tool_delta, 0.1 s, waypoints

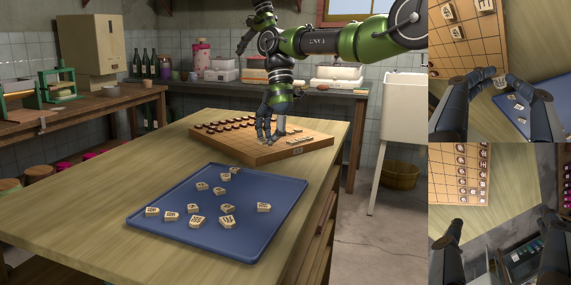R 147 100 1285, -21 96 16, -69 -26 67, 126, tips 0 -75 146, 12 74 147, -12 74 147. L 138 274 876, -18 96 22, 33 26 -91, 17, tips 0 18 145, 12 -14 146, -12 -18 146. Base. Camera 349, 0 31 95, 100 1 0

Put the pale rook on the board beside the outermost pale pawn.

R501500500 L576465505494510575486t500499500i500500500m500504499 B500500500
